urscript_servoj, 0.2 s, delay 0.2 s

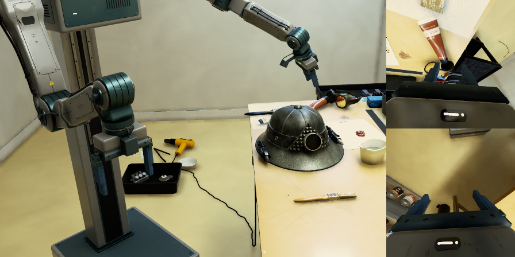R joints 25 0 89 0 -114 0, 599 -239 181, 0 0 -100, 0 100 0, 110. L joints -20 66 77 42 -60 63, 358 793 115, 5 43 -90, -89 43 16, 54. Torso joints 887. Camera 1359 -632 648, -73 57 -39, 64 77 -7
servoj([0.4323, 0.0016, 1.5539, 0.0010, -1.9862, -0.0003]) # right
rq_move(0) # right
servoj([-0.3429, 1.1443, 1.3524, 0.7369, -1.0443, 1.0937]) # left
rq_move(130) # left
set_torso([0.887])

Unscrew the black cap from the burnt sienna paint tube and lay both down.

servoj([-0.2360, 0.9712, 1.3798, 0.3946, -1.1285, 1.4849]) # left
